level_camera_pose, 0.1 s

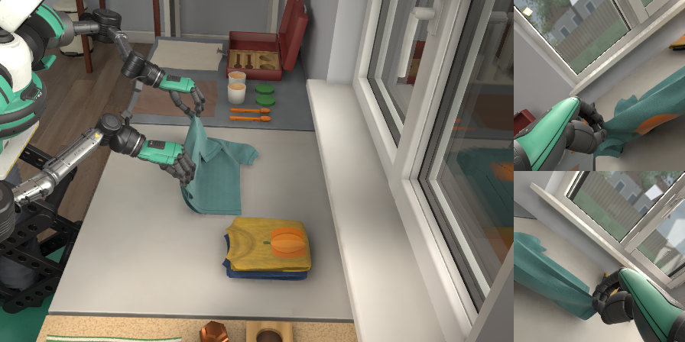R -141 768 1022, 38 93 1, 93 -38 3, 0, tips 18 45 121, 22 60 126, 4 57 125, -12 53 122, -28 54 109. L -144 763 1340, 39 92 0, -92 39 -1, 0, tips 17 -42 123, 21 -58 125, 4 -57 125, -13 -52 122, -27 -54 109. Base. Camera 870, 3 58 81, 100 -6 0
R465692505538593501593462503000t500500500i500500500m500500500r500500500l500500500 L464691585539592500408539499000t500500500i500500500m500500500r500500500l500500500 B500500500

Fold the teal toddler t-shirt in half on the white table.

R459697505535594500594465503000t502524487i498482493m500491496 L459696585536593500407536499000t500489496i499508497m500505498l500499500
